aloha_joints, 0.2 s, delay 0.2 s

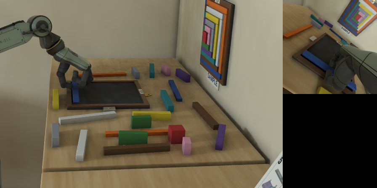R joints -69 -31 138 -11 -72 21, 194 262 14, -3 2 -100, 65 76 -1, 6, tips 23 37 129, 24 70 131, 8 54 76, -14 51 68. Torso joints 642. Base. Camera 1295 -821 542, -57 75 -33, 79 61 5
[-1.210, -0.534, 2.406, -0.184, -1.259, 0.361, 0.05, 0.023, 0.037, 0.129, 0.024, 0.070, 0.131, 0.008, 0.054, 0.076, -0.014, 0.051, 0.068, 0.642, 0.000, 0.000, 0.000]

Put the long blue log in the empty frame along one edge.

[-1.233, -0.542, 2.390, -0.199, -1.234, 0.391, 0.00, 0.023, 0.044, 0.126, 0.026, 0.064, 0.128, 0.008, 0.053, 0.076, -0.014, 0.051, 0.068, 0.642, 0.000, 0.000, 0.000]
